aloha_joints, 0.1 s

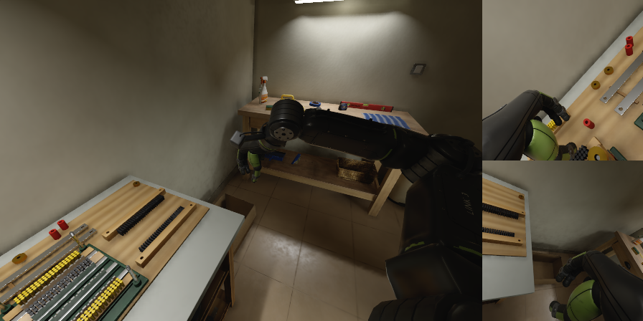R joints 109 69 -91 119 75 -77 51, 467 -284 262, -1 0 -100, 100 0 -1, 30, tips 15 24 124, 24 69 125, 6 69 125, -10 40 66, -21 39 59. L joints 101 78 -105 93 68 -57 44, 518 493 156, 0 -1 -100, -93 -36 0, 35, tips 15 -21 124, 24 -70 126, 6 -71 125, -10 -40 66, -21 -39 59. Torso joints 450. Base. Camera 100 -44 590, 73 -42 -54, -50 -87 0
[1.771, 1.360, -1.830, 1.621, 1.187, -0.995, 0.762, 0.36, 0.015, -0.021, 0.124, 0.024, -0.070, 0.126, 0.006, -0.071, 0.125, -0.010, -0.040, 0.066, -0.021, -0.039, 0.059, 1.894, 1.208, -1.596, 2.071, 1.312, -1.345, 0.894, 0.31, 0.015, 0.024, 0.124, 0.024, 0.069, 0.125, 0.006, 0.069, 0.125, -0.010, 0.040, 0.066, -0.021, 0.039, 0.059, 0.450, 0.000, 0.000, 0.000]

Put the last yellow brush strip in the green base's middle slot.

[1.704, 1.333, -1.835, 1.472, 1.191, -0.916, 0.747, 0.24, 0.015, -0.027, 0.123, 0.023, -0.067, 0.125, 0.006, -0.068, 0.124, -0.010, -0.040, 0.065, -0.021, -0.039, 0.059, 1.893, 1.208, -1.596, 2.071, 1.311, -1.345, 0.894, 0.31, 0.015, 0.025, 0.124, 0.024, 0.069, 0.125, 0.006, 0.069, 0.125, -0.010, 0.040, 0.066, -0.021, 0.039, 0.059, 0.450, 0.000, 0.000, 0.000]
